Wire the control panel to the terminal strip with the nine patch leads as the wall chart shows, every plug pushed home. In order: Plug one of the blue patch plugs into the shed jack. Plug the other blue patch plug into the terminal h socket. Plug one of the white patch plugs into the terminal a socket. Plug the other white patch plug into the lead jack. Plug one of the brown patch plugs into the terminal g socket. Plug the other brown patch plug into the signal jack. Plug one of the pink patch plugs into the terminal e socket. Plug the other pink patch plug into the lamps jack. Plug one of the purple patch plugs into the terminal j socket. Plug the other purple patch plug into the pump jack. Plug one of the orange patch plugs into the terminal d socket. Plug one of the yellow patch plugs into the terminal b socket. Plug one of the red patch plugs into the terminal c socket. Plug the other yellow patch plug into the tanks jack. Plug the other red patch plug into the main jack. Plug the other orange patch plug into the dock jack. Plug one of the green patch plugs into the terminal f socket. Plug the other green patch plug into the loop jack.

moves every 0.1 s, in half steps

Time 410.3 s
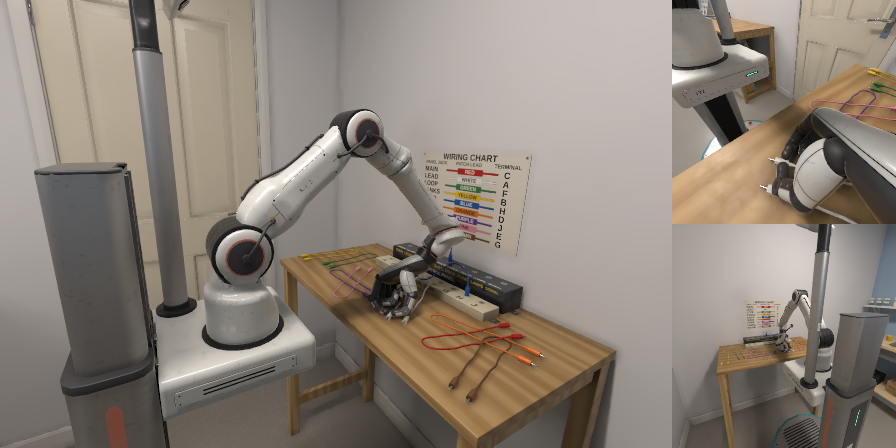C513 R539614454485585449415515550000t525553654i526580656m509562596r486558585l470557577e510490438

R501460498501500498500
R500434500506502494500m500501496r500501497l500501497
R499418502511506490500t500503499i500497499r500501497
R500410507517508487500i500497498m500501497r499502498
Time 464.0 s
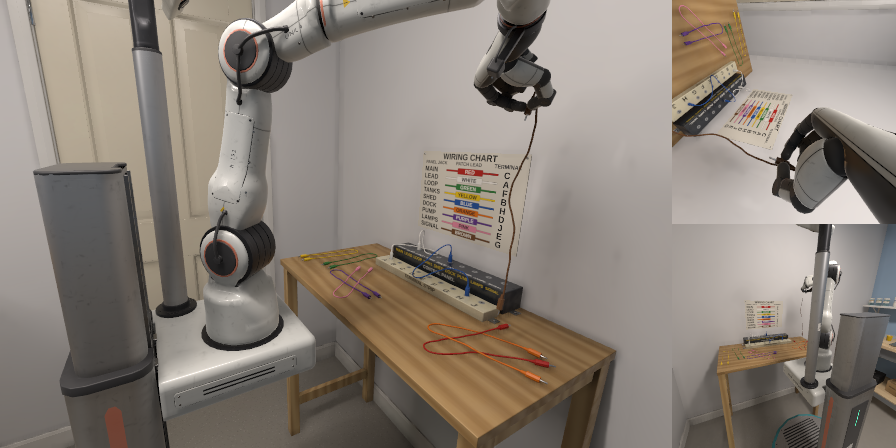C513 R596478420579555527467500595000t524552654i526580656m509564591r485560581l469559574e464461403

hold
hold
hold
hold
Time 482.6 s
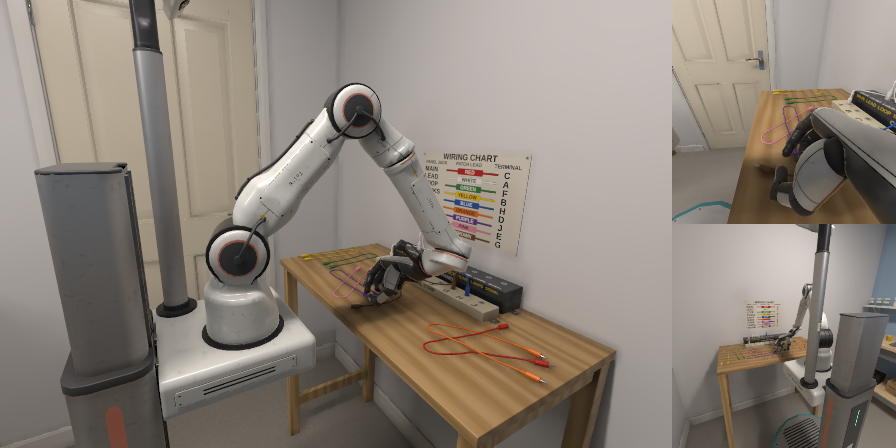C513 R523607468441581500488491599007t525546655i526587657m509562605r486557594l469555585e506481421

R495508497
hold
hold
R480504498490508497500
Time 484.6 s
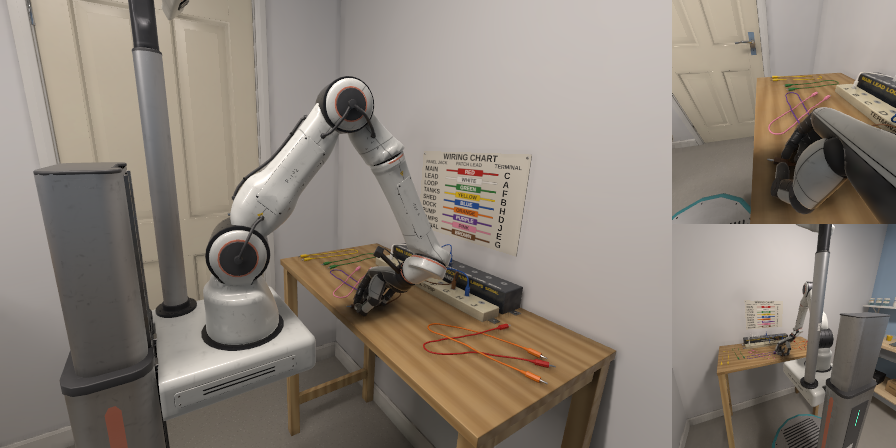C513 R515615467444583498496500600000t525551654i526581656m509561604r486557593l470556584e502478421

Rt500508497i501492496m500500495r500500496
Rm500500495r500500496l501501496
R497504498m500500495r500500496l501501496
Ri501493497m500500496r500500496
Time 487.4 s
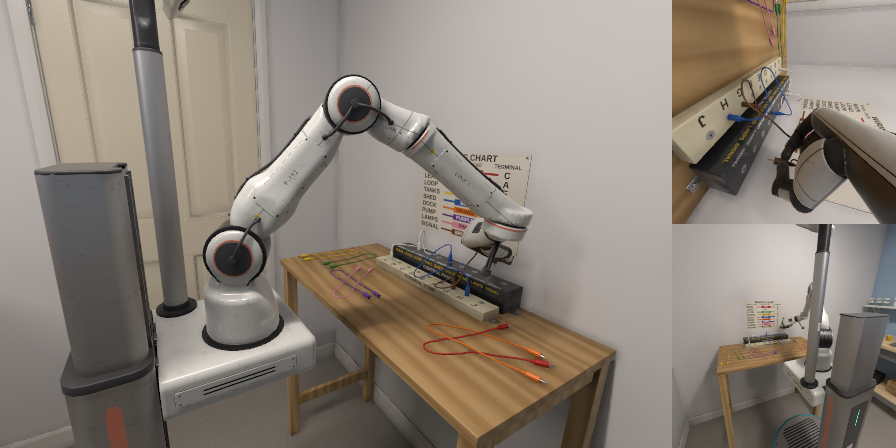C513 R621576473572557540452499588000t525552655i526579656m509564589r486561579l469559572e505479412

R562526514501500487500
R534534513500500493500
R514532508
R502520504
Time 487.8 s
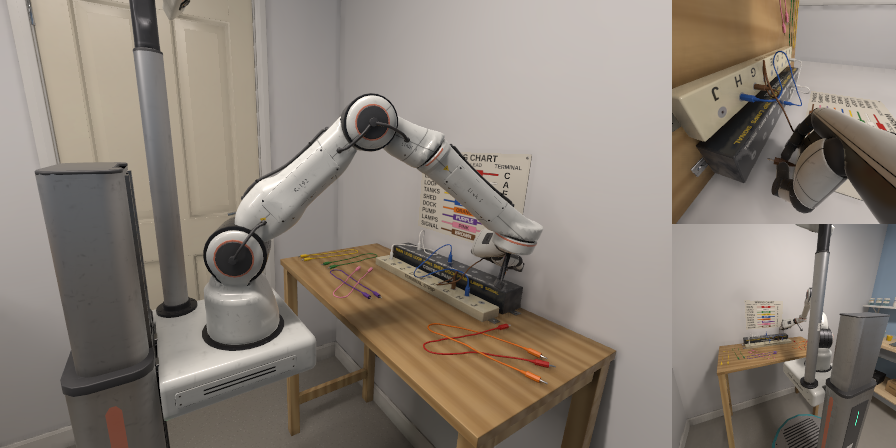C513 R628583475574553541452501588000t525552655i526579656m509564589r486561579l469559572e513486413

R497506501t500506498i501495498
Rt500504499i501497499
Rm500500501r500500501l500500501
Ri500496498m500500502
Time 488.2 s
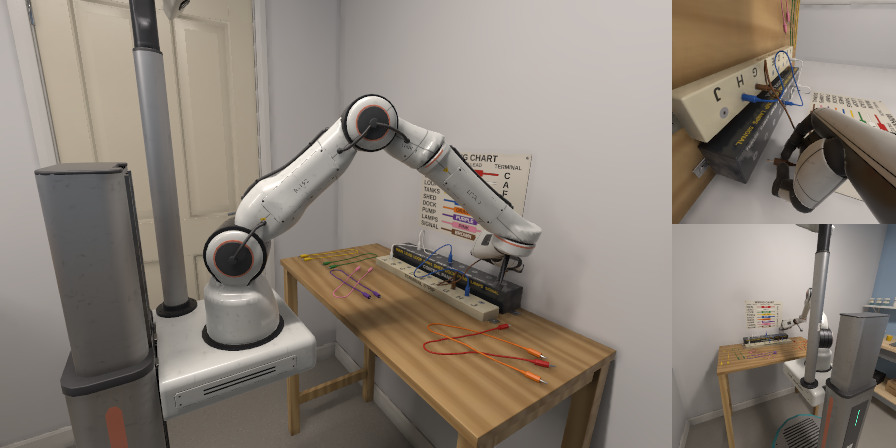C513 R628583475574553540452501588000t524552655i526579657m509564590r486561580l469559573e513487413

Ri500496498r500499501l501499501
R500502500502502501500
R499510502
R499518502
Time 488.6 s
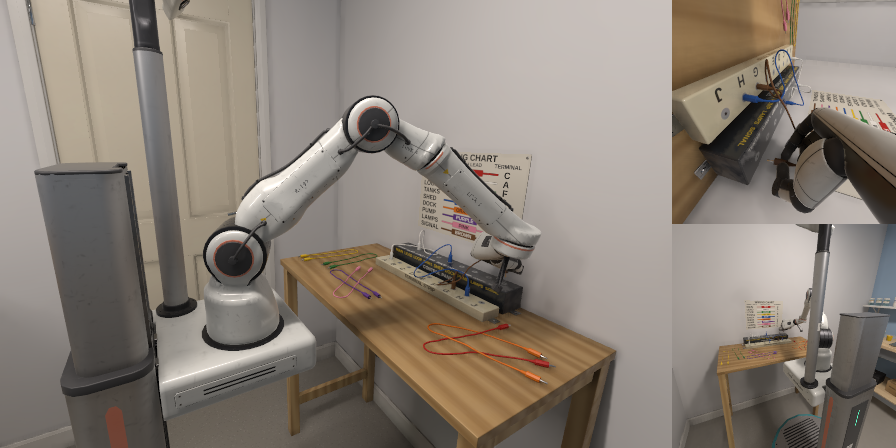C513 R628585475574553540453500588000t524552655i526579657m509564591r486560581l469558573e514487414

R497524501
R498524499
R498516499
R498508499
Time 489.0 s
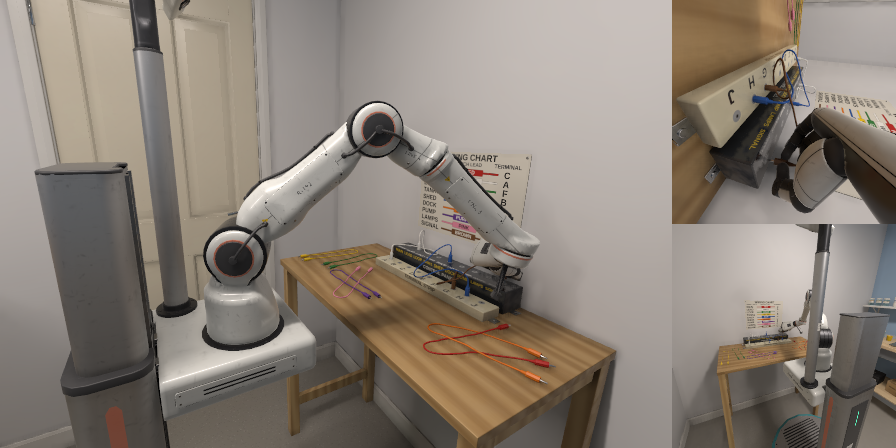C513 R628589475574553540453500588000t524552655i526579657m509564591r486560581l469558573e516489414

R497506501
R497504501
hold
R498500499
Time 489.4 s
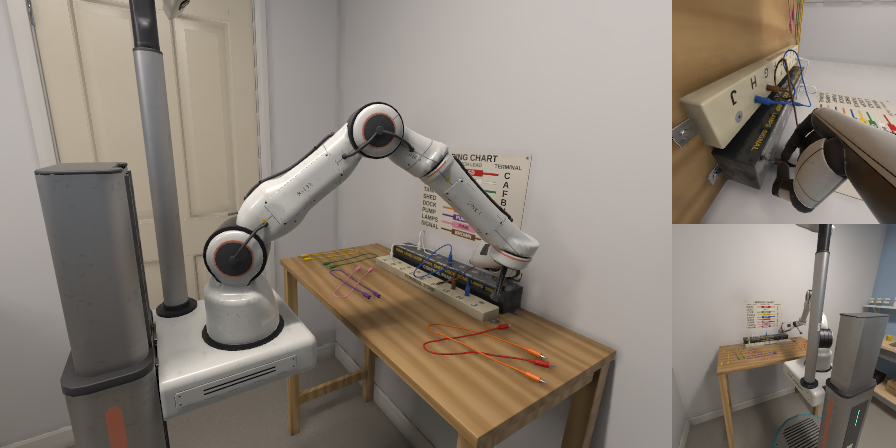C513 R628590476575553540453500588000t524552655i526579657m509564591r486560581l469558573e516490414

hold
hold
R499502497503500502500t501508496i501493496m500499502r500500501l501500501
R500504496505500503500t502513494i502488494
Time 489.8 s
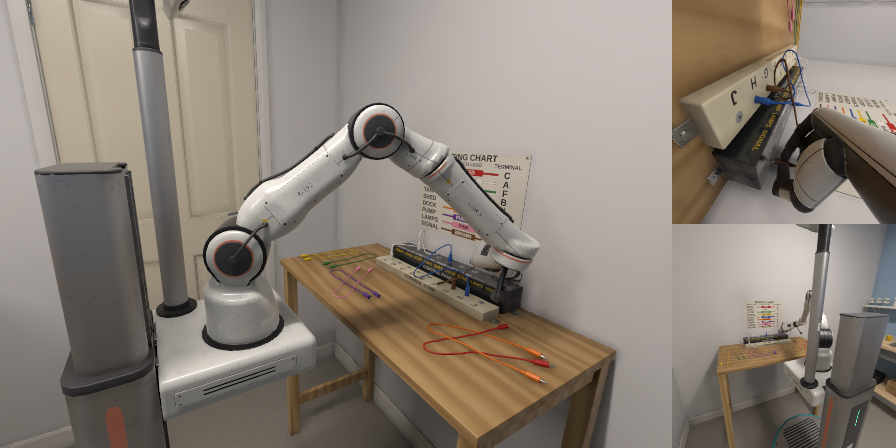C513 R628590475574554541453498588000t524553655i526579657m509563592r486560581l469558574e517490414

R500506496505500503500t503518490i504483490m500500501
R499508497504500500500t503520490i504481489m500501498r499501499l500501499
R499512497t504522488i505479487r499501498
R498514499m500501498
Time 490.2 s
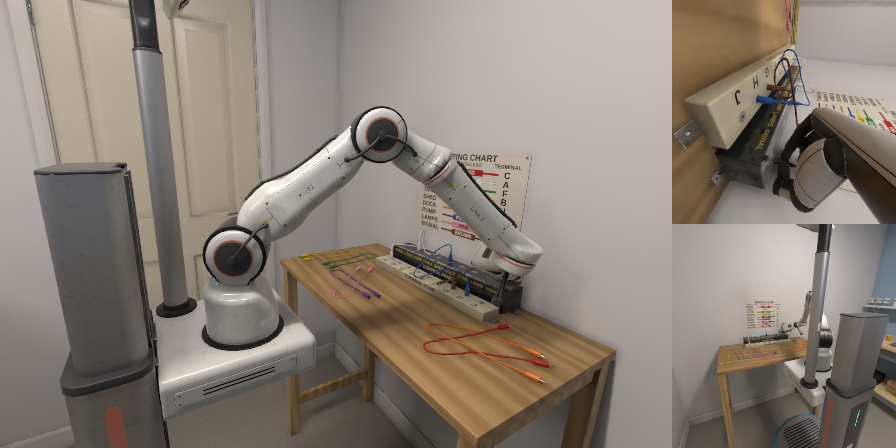C513 R629591475574553542453496588000t524553654i526579657m509564590r485561581l469559573e518492413

R497514498l500500499
R495514497m500500499
R497520498
R499522497
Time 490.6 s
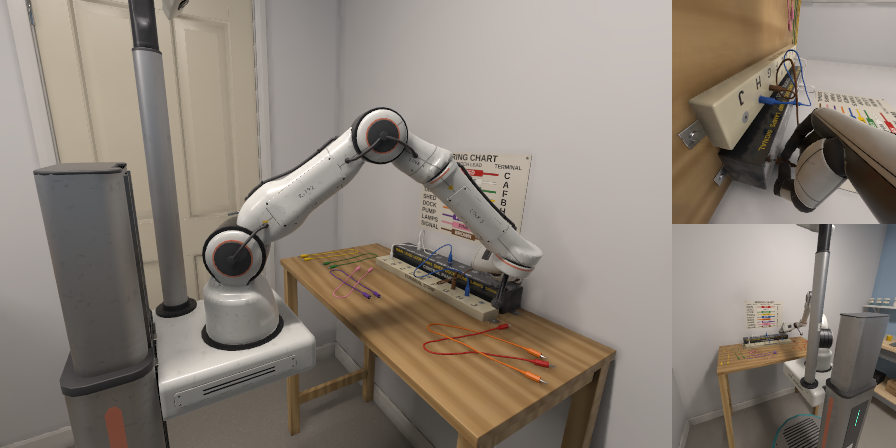C513 R628592475574552542453496588000t522554654i526580657m509564589r485561580l468559572e518492413

R498522499
R498524499
hold
hold
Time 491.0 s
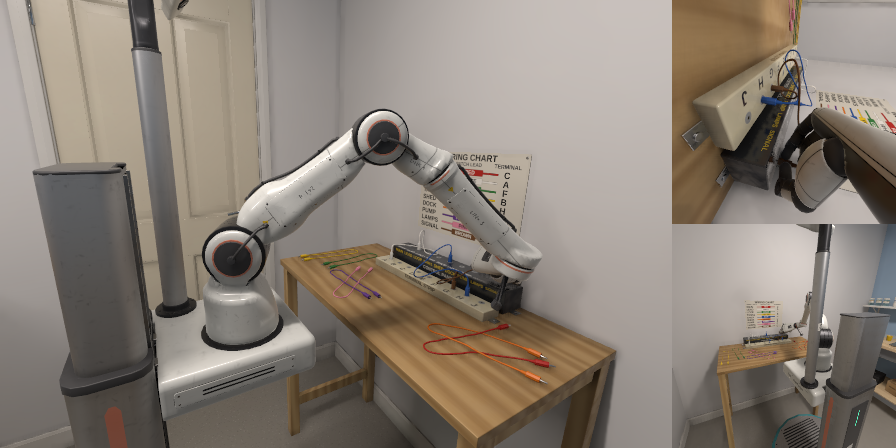C513 R628593475574552542453496588000t521554654i526580657m509564589r485561580l468559572e519493413

hold
R499508502495500501500
R498500503490500501500t506520489r500501499
R498498503t505515493i503484491m500499503r500499502l501499502
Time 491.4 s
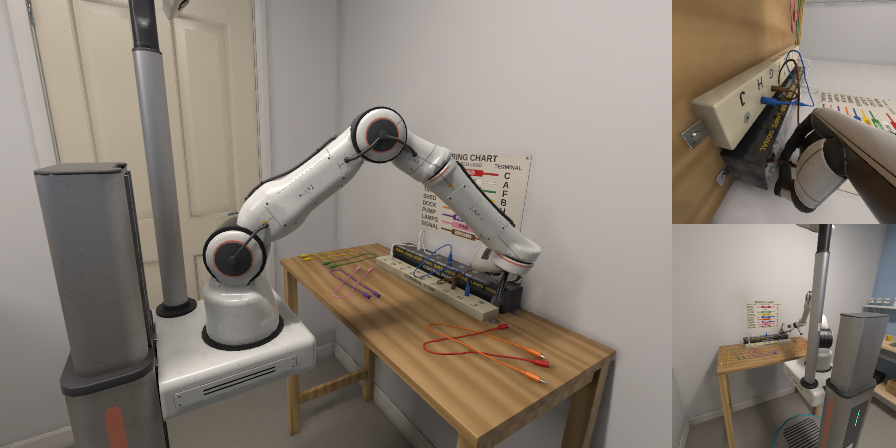C513 R628593475574555540453499588000t522554654i526579657m509564589r485561580l468559572e518492414

R499498502497500501500t504504498i501496497m500499508r500498506l501498503
R499500502t503496500i500504499m499499513r500498508l501497510
Rt503495501i500505500m499499511r500499506l501498506
Ri499505501m500500507
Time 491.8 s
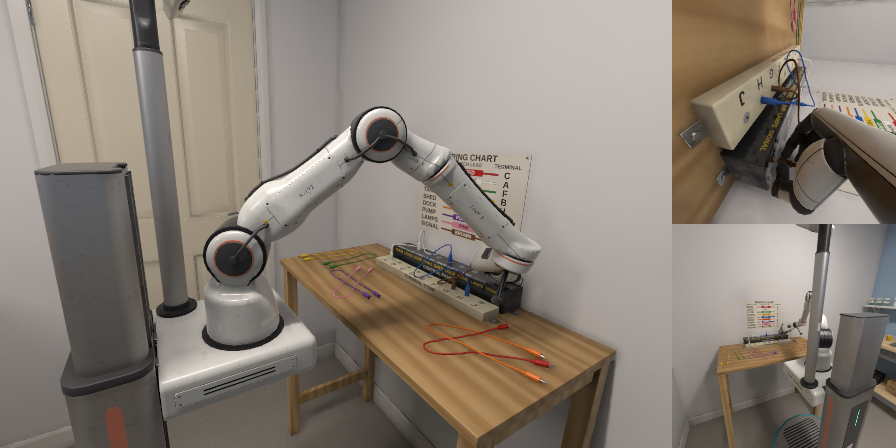C513 R629593475573555540453499588002t525550654i526584656m509562603r486559588l469556581e518492414

R497496501t500497501r500500503l501500502
R498492499t500499500i499500500m500500502r500500503
R498486499i500499500r500500503l501500503
R500470500t500501500r500499502
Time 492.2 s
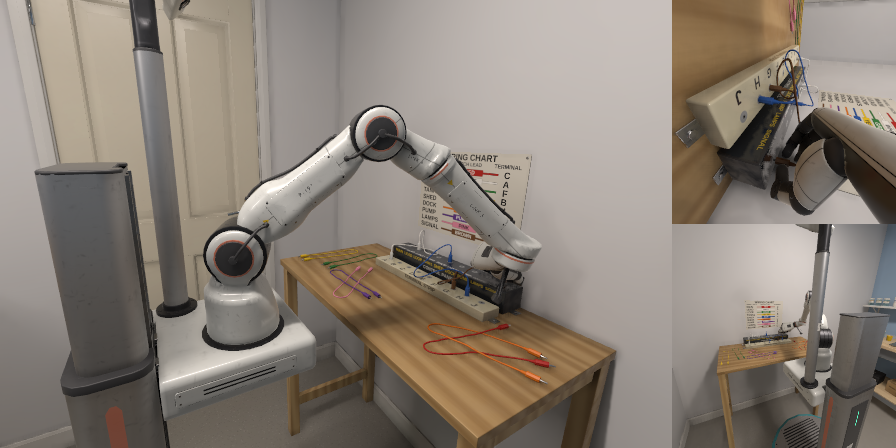C513 R629591475573555540453499588004t525548655i525585657m509561605r486559592l470556583e517491414

R502460501r500499502l500500502
R502468501
Rr500499501
Rm500501501
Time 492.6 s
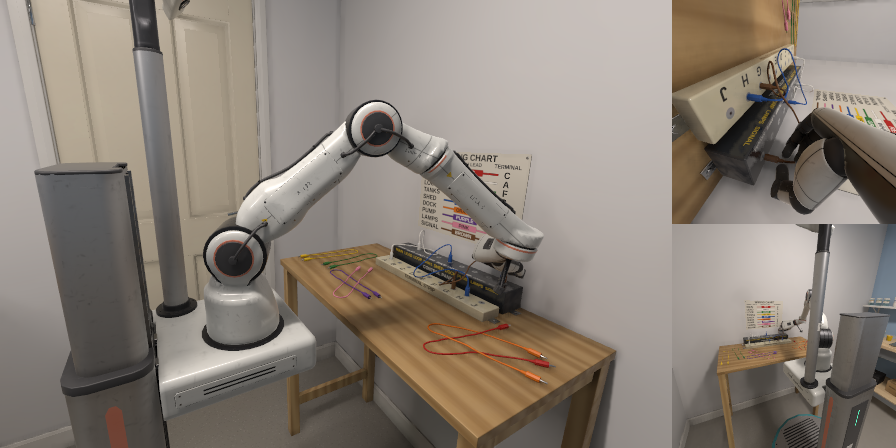C513 R629587475573555540453500588003t525549655i525585657m509561605r486557593l469556585e515489414

Rt500502500i501497500
Rt500505500i501495500
Ri501494500
Rt500504500i500494500
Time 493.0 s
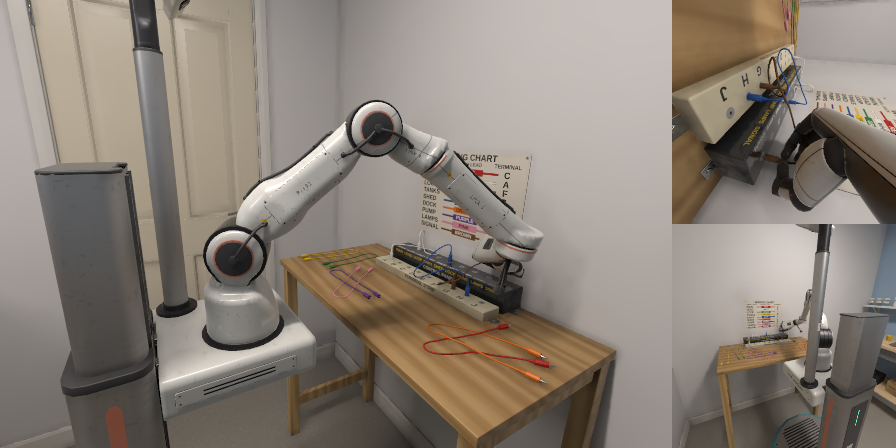C513 R629587475573555540453500588000t525553655i526580657m509562606r486557594l469556585e515489414

Rt499503500i500494500
Rt499504500i500494500
Rt501507496i502492495m500500498r500500498l501500498
Rt503517491i504483490m500499495r500500496l501500496
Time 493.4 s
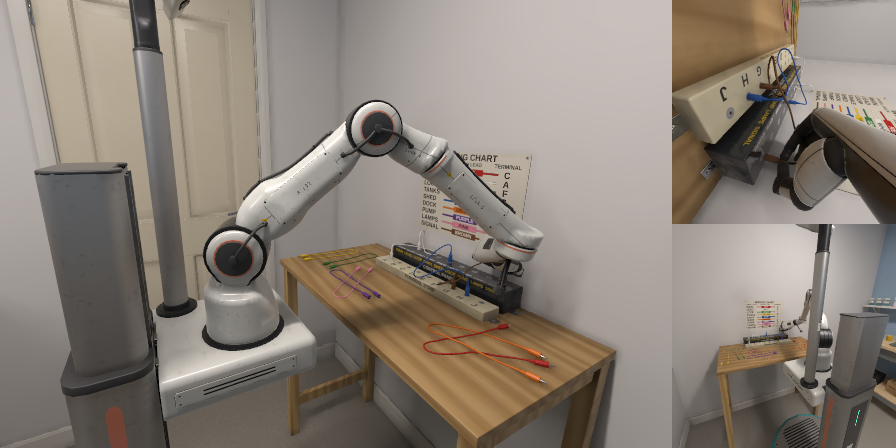C513 R629587475573555540453500588000t525555655i526576657m509562604r486557592l470556584e515489414

Rt504523486i505477484r500500496
R498500499i505478486m500500495r500500496l501501496
R498502499t503522488m500500495r500500496l501501496
R498506499r500501496
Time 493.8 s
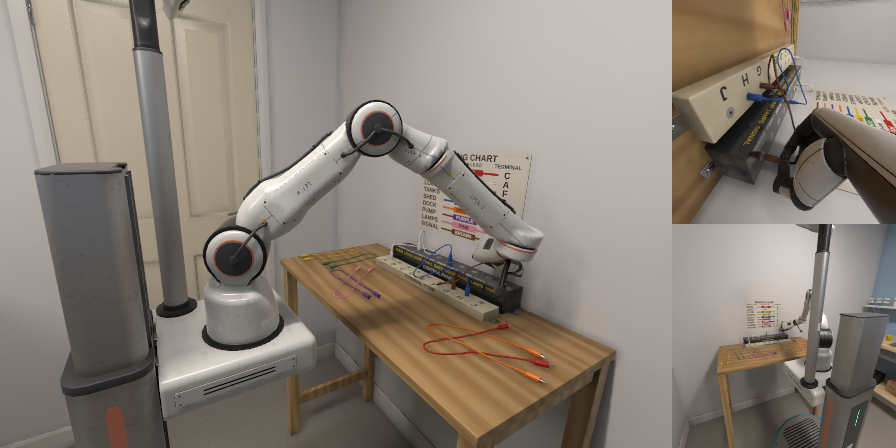C513 R629587475573555540453500588000t524556654i526575657m509562598r486557587l470557578e515489414

R498512499m500500496r500501496l500501497
R497516498m500500496r500501496l500501497
R495520497
R495522497m500500496r500501497l500501497
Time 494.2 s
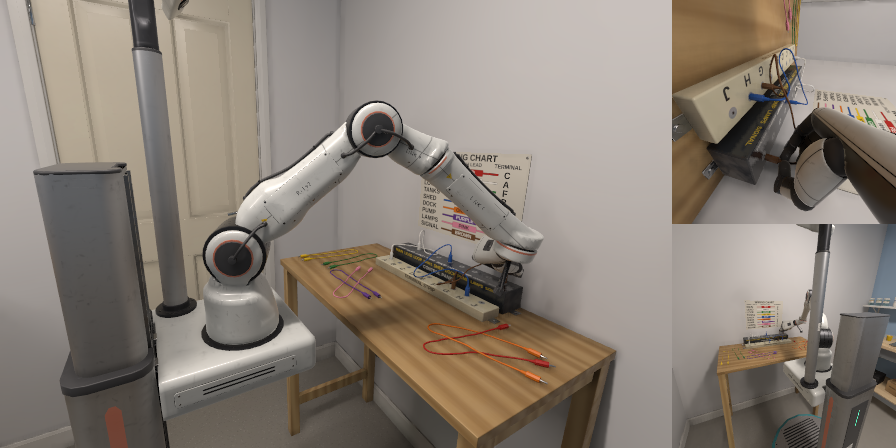C513 R629588475574555540453500588000t523556654i526575657m509562593r486558582l470558575e516489414

R496522500
R502518501m500501497r499502498l500501498
R503520502
Rm500502498r499502499
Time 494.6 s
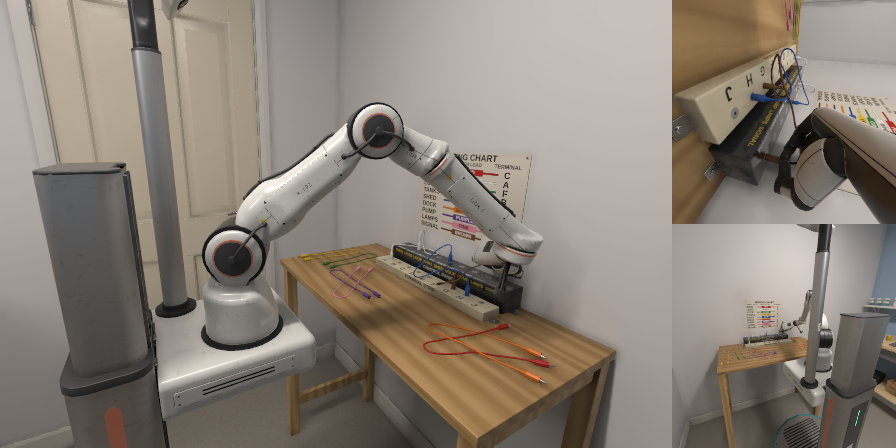C513 R629588475574555540453500588000t523556654i527575656m510563590r486559580l469559573e517490414

R498520499
hold
hold
R498510499i505480487r500501499
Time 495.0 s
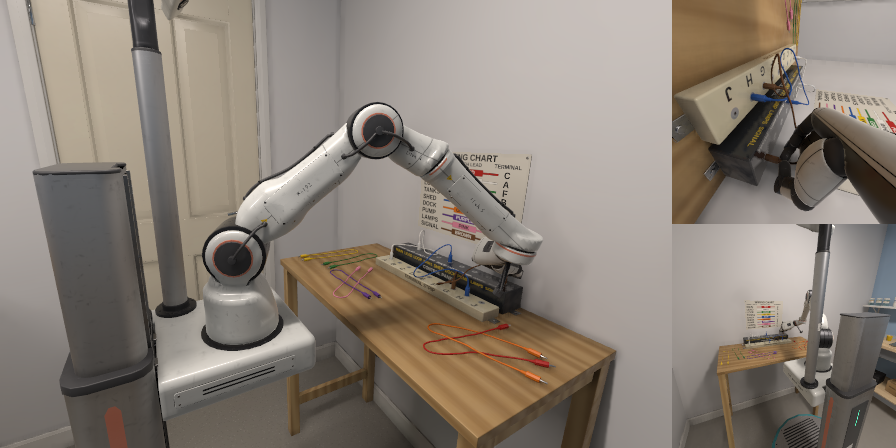C513 R629588475574555540453500588000t523556654i527575656m510564589r485560580l469559573e516490414

R498500499t504516492i503485491m500500503r500500502l501499502
Rt502502497i500500497m499498510r500499505l501497508
R500500500501500498500t501493500i499509500m499499510r500499509l501498506
Rt501492501i498510501m500499506r500498506l501498508
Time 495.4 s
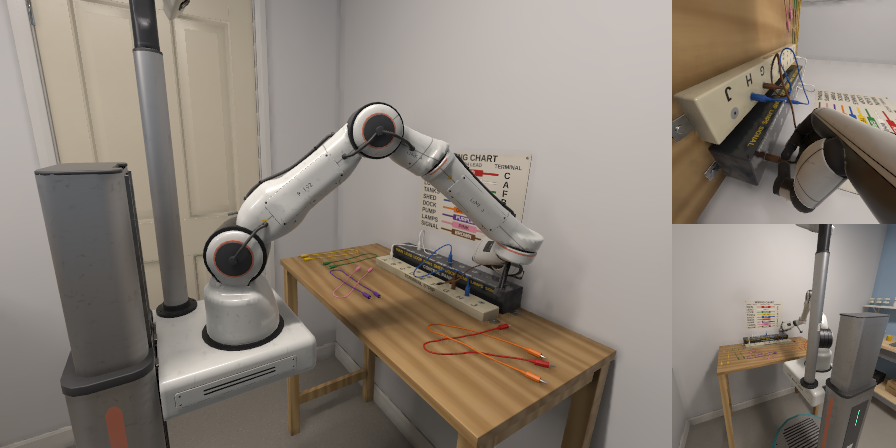C513 R629588475574555540453500588000t524553653i526580656m509562598r486559587l469557579e516490414

Rt501492502i499509502m500500503r500499503l501499506
Rt500497501i499504501m500500503r500500503l501499504
Rm500500503r500500503l500500502
Rm500500503r500500503
Ri500499500m500500503
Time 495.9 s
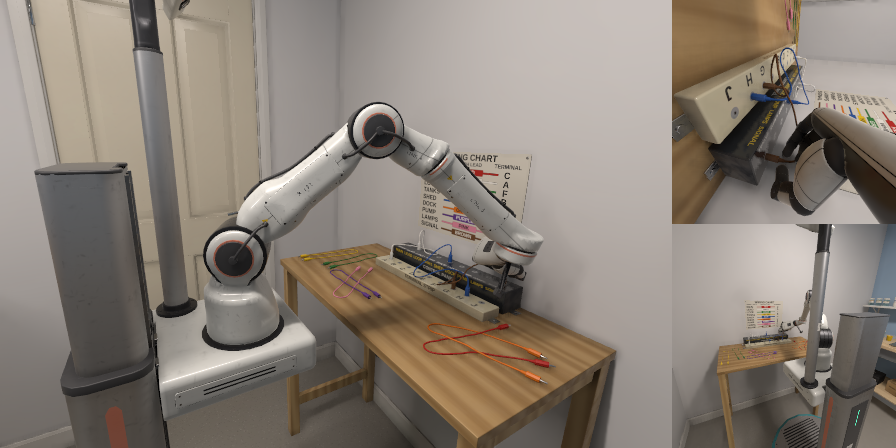C513 R629588475574555540453500588005t524548655i525586657m509562602r486558592l469555585e516490414

R494498499i500499499m500500503r500499502
R489496496
R485492491
R478490489t500498500i500501500
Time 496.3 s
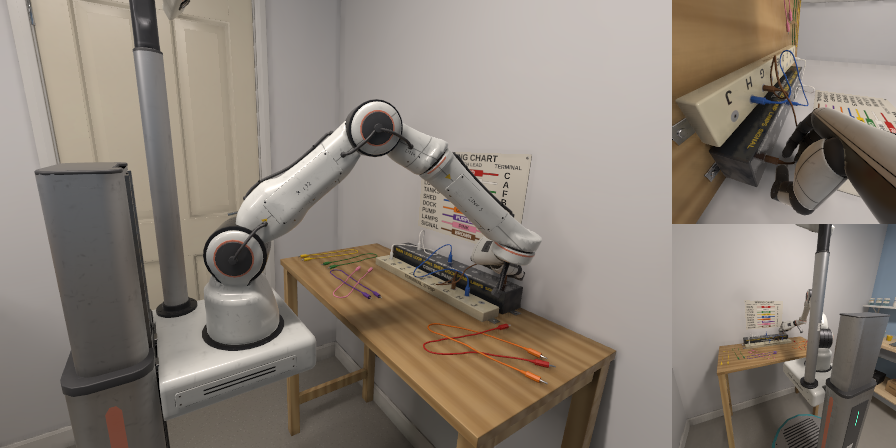C513 R628588474574555540453500588005t524548655i525586656m509562605r486557593l469556585e515488413

R472482488i500502500
R464474490502502501500
R447468503509508508500
R430470519519514516500
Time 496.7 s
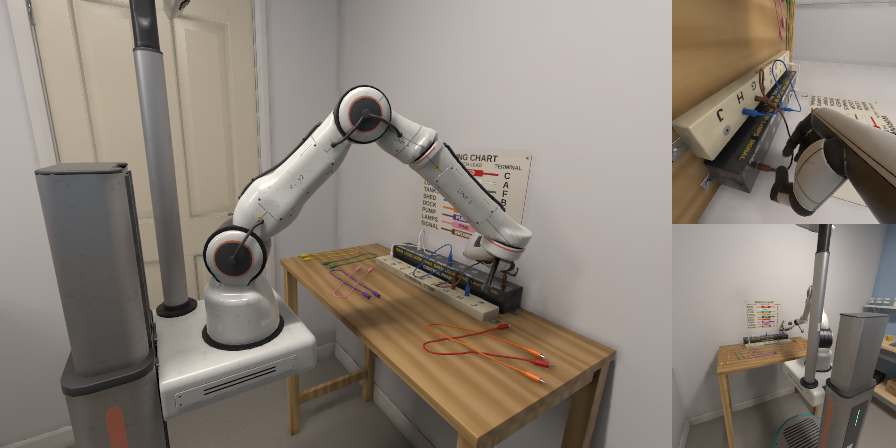C513 R619583473574555539455496589007t524546655i525587656m509562605r486557593l469556585e508482412

R422474533526522523500
R420478540532530528500
R425482539534532530500
R430484539534532530500
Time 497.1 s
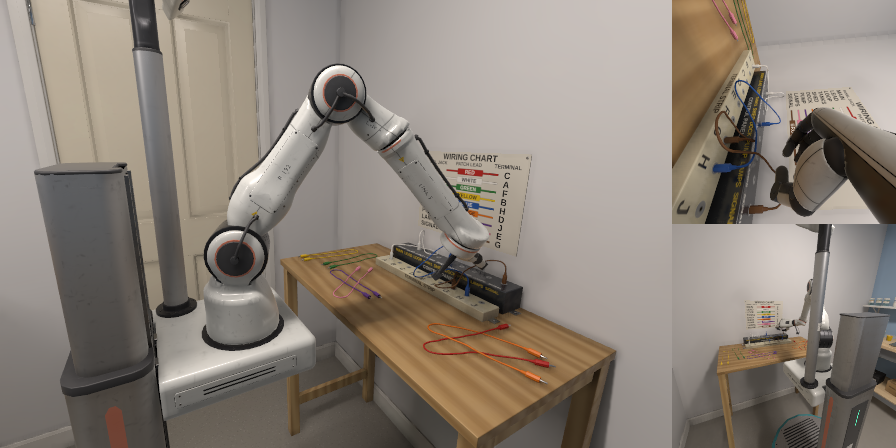C513 R603578481570561537478469592008t524546655i525588656m509562605r486557593l469556585e497473415

R433486537535534528500
R436488536535534528500
R437490535534534530500
R439492536532534528500
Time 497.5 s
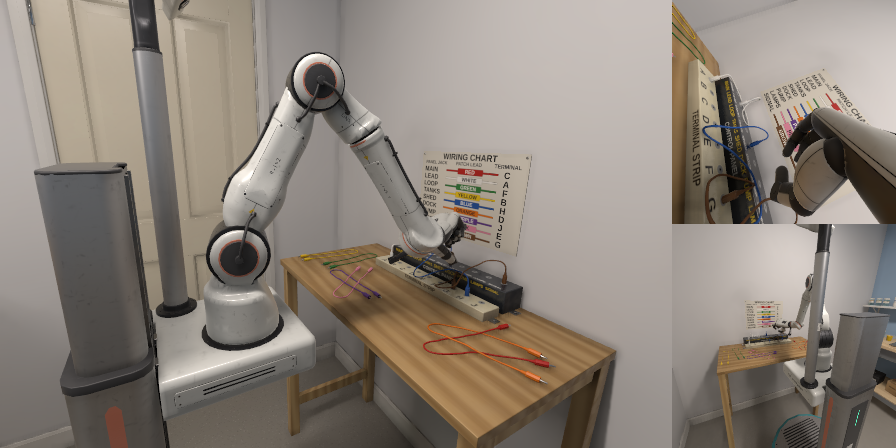C513 R589576489565567536512445583008t524546655i525588656m509562605r486557593l469556585e486468418

R436496536532534528500
R434500535532534528500
R434502535530532527500
R436504536528532526500
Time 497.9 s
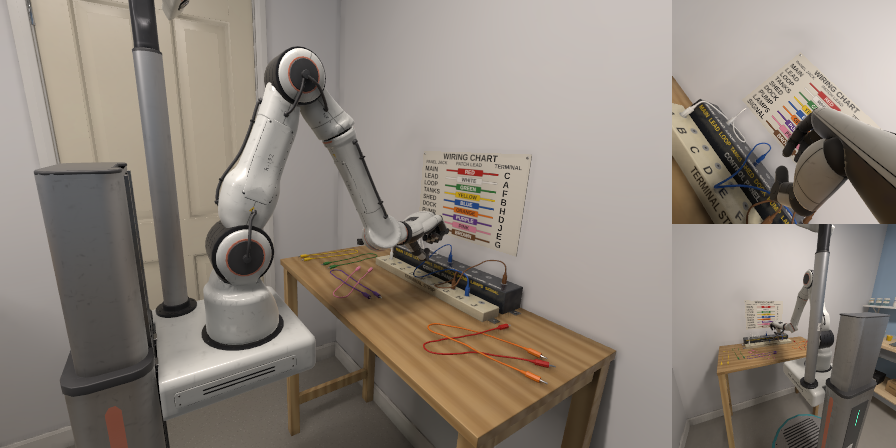C513 R575576497559572536544434560008t524546655i525588656m509562605r486557593l469556585e477465423

R438506537529532529500
R439510536527532528500
R437512535527530528500
R436516536525530529500
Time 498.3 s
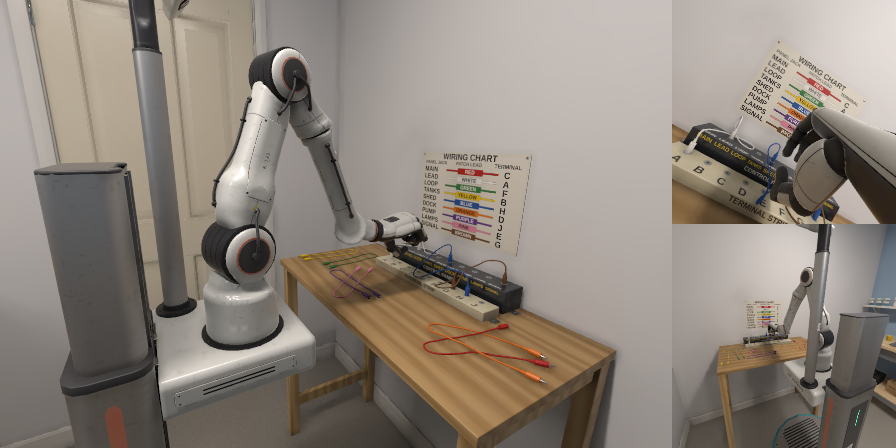C513 R561579506552576539570436531008t524546655i525588656m509562605r486557593l469556585e469464427

R438518537525530529500
R435520538526532530500
R435524538525532532500
R433528541525532532500
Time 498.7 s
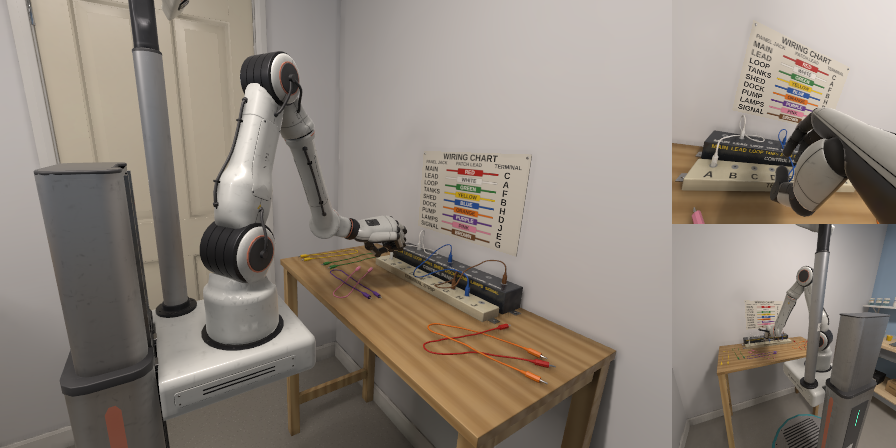C513 R547583514544578543587451501008t524546655i525588656m509562605r486557593l469556585e464464433

R428532546524534533500
R425536548524536533500
R420540552522534534500
R418548556520530533500
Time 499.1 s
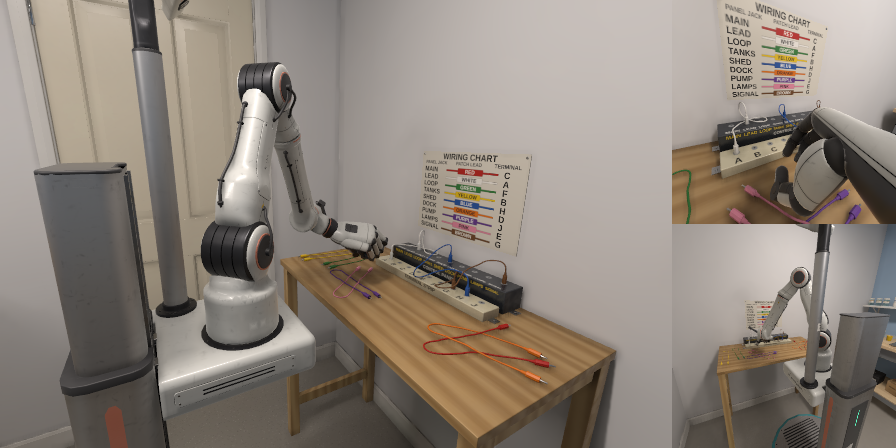C513 R530591524537580548592475469008t524546655i525588656m509562605r486557593l469556585e459467443

R432554550514524527500
R454556542507516520500
R479550532502506513500
R499542521
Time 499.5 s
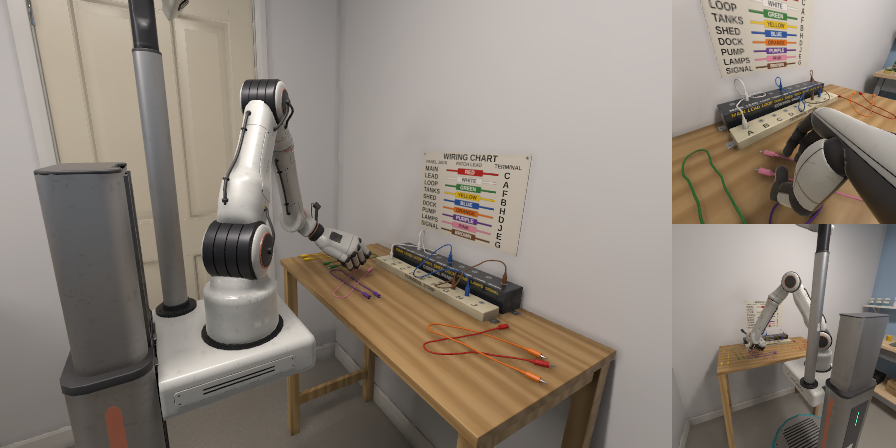C513 R519603534533581548589491455008t524546655i525588656m509562605r486557593l469556585e457473455

R505524508
hold
hold
hold
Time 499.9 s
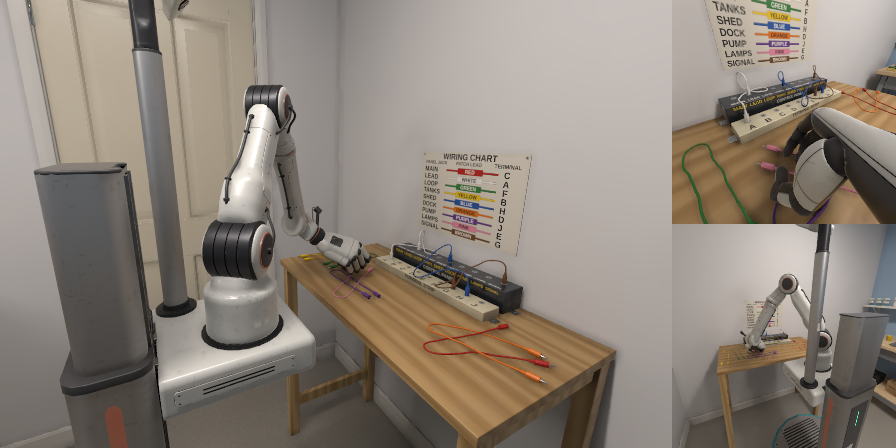C513 R519606535532582548589492456008t524546655i525588656m509562605r486557593l469556585e458475457

hold
R501498498
hold
R501498498
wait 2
R509504512500498500500
R517512526501494498500
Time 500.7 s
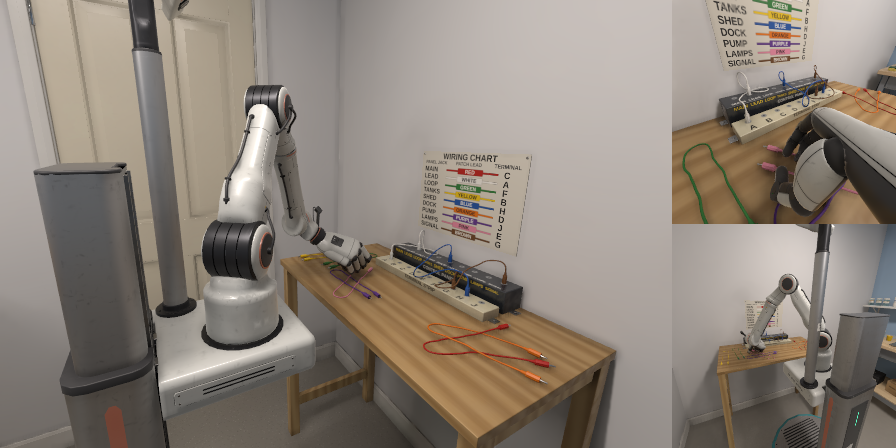C513 R520607536531582549590492456008t524546655i525588656m509562605r486557593l469556585e458476458

R517518529
R514522523500498500500
R508520514
R502520504
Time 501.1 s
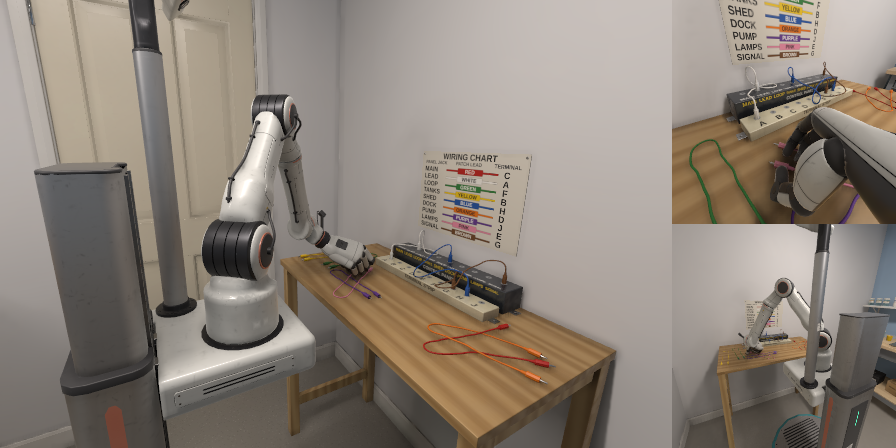C513 R523612542530582549591491458008t524546655i525588656m509562605r486557593l469556585e461480463

R500516500
R501510498
R501508498
Rt500503500i500498500
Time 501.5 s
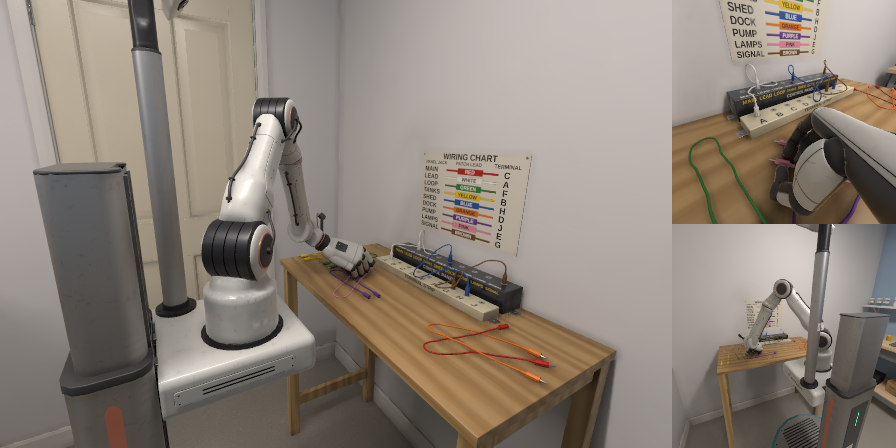C513 R523613542531581549590491458007t525546654i525587656m509562605r486557593l469556585e461481465

R501508498t499505500i500496500
Ri500496501
Ri500496501
Rt499502501i501495500
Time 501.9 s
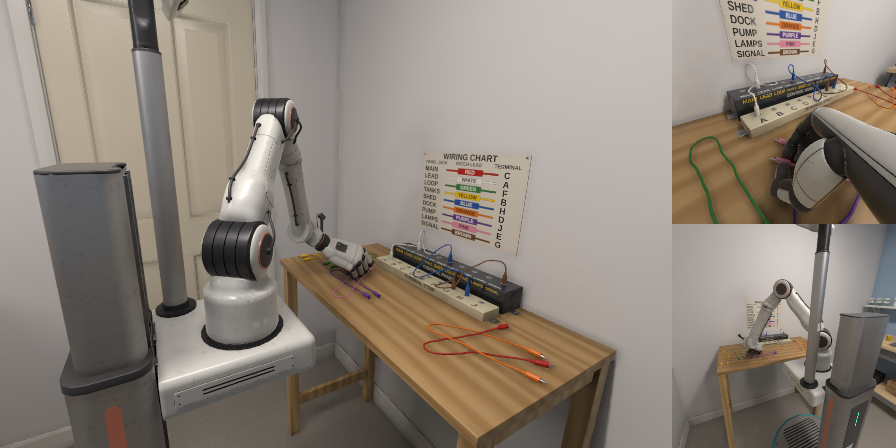C513 R523614542530581549591491458000t526551653i525583657m509562605r486557593l469556585e461481465

Ri501495500
Rt499497501i500499500
Rt499501500i500497498m500500499r500500499l501500499
Rt499504498i501494496m500500495r500500496l501501496
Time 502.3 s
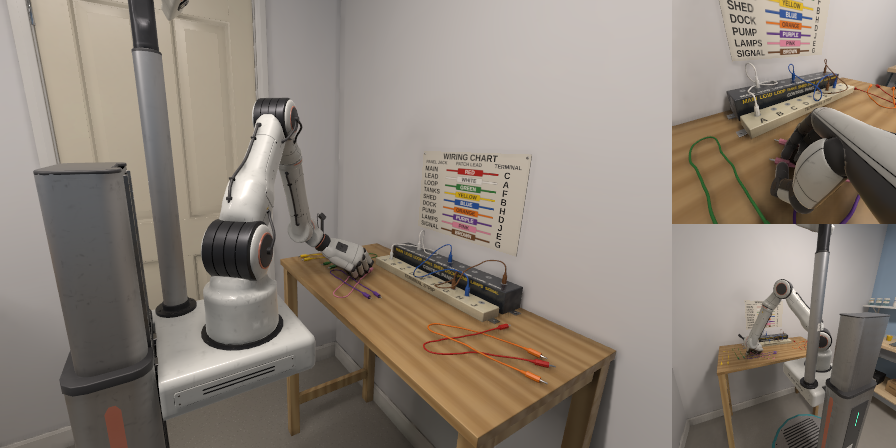C513 R523614542530581550591492459000t526551653i526581657m509562605r486557593l470555585e461481465

Rt499507498i501492496
Rm500500495r500500496l501501496
Ri501493497m500500496r500500496l501501496
Rm500500496r500501496
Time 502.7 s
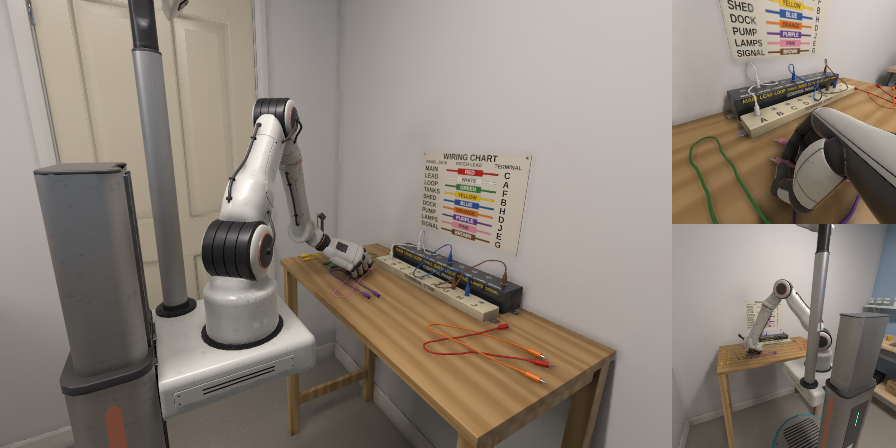C513 R523614542530582550591492459000t526552653i526579656m509562598r486557588l470557579e461481465

Rt499507498m500500496r500501496l500501497
Rm500500496r500501496l500501497
R500502496m500500496r500501496l500501497
R502484497499498497500m500500496r499501496l500501497
